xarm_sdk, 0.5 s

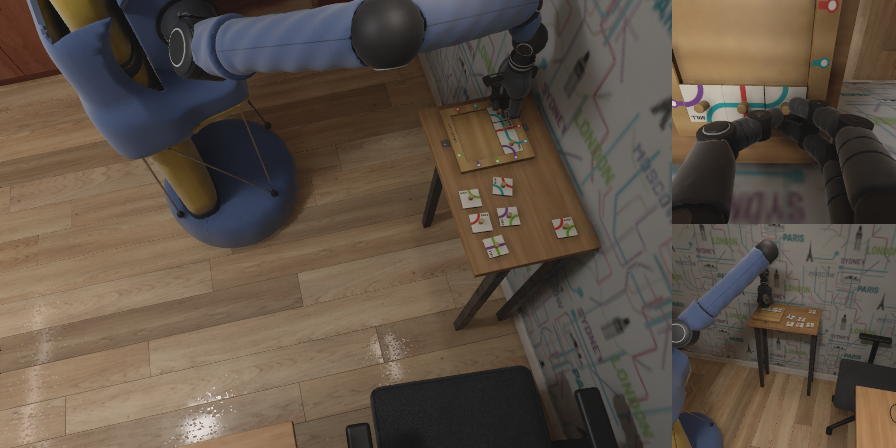R 742 -595 820, 3 0 -100, 30 96 1, 0, tips 0 -12 176, 15 14 178, -15 7 177. Base. Camera 5 -1180 1994, 14 38 -91, 89 -45 -5
arm.set_servo_cartesian([742.1, -595.3, 820.4, 179.4, 1.6, 162.8])
arm.set_gripper_position(2)
arm.move_thumb(0.0, -12.1, 176.2)
arm.move_index(15.2, 14.2, 178.1)
arm.move_middle(-15.2, 7.3, 176.9)
base.move(0.0, 0.0, 0.0)

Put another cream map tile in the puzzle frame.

arm.set_servo_cartesian([742.7, -595.2, 818.6, 179.4, 1.6, 162.8])
arm.set_gripper_position(63)
arm.move_thumb(0.0, -18.4, 176.4)
arm.move_index(15.2, 20.5, 178.3)
arm.move_middle(-15.2, 13.1, 176.9)
